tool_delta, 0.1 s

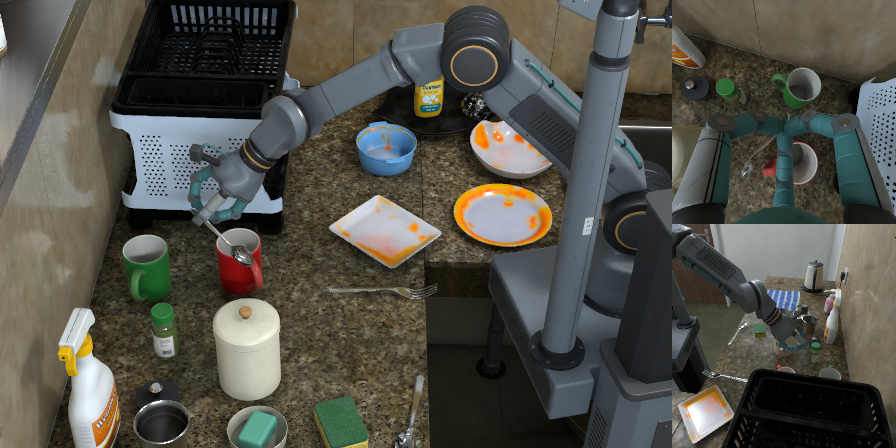R -230 1207 1450, -65 76 -6, 18 24 95, 0, tips 0 -10 132, 8 4 130, -3 3 130. Camera 1402, 0 64 76, 100 0 0

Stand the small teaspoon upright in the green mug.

R546489515506511481500t500511492i486493489m514491487
